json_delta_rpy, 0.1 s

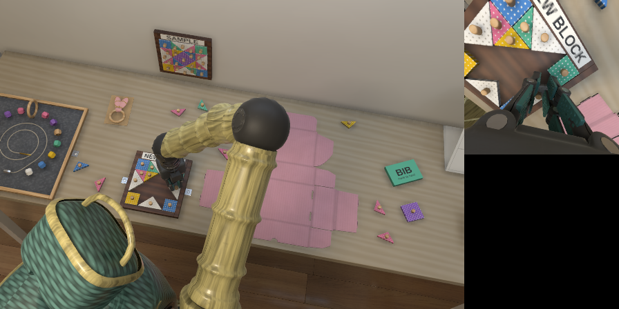R 507 150 834, 0 0 -100, 81 -58 0, 16. Base. Camera 22 -312 2251, 42 22 -88, 51 -86 3

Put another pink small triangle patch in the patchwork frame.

{"arm": {"position": {"x": 0.3, "y": -1.1, "z": 5.8}, "grip": 0.23}}
